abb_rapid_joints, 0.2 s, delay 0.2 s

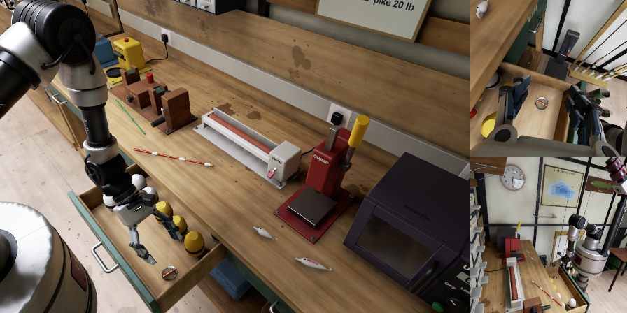R joints -20 61 128 89 -38 14, 351 -52 896, 10 -61 -78, -99 -16 0, 80. Torso joints 203. Camera 224 -495 1616, 49 55 -68, 75 -66 0
MoveAbsJ [-19.7,60.9,127.8,89.4,-37.8,14.2], vmax, fine, tool0;
g_MoveTo 80.4;
Set_torso [202.6];

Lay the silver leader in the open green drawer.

Stop;
